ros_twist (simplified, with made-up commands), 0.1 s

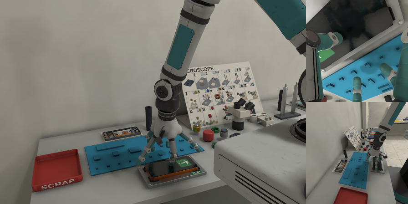R 508 130 47, 15 -2 -99, 98 -13 15, 89, tips 0 -51 145, 111 -36 131, 31 43 147, -31 43 147, -112 -36 129. Base. Camera -198 530 501, 85 -43 -31, -46 -88 -4

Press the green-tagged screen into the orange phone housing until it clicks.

twist: {linear: {x: 0.003, y: 0.000, z: -0.026}, angular: {x: 0.00, y: 0.00, z: 0.00}}
gripper: {position: 0.090}
thumb: {thumb_x: 0.000, thumb_y: 0.000, thumb_z: 0.000}
index: {index_x: 0.000, index_y: 0.000, index_z: 0.000}
middle: {middle_x: 0.000, middle_y: 0.000, middle_z: 0.000}
ring: {ring_x: 0.000, ring_y: 0.000, ring_z: 0.000}
little: {little_x: 0.000, little_y: 0.000, little_z: 0.000}
cmd_vel: {linear: {x: 0.000, y: 0.000}, angular: {z: 0.00}}
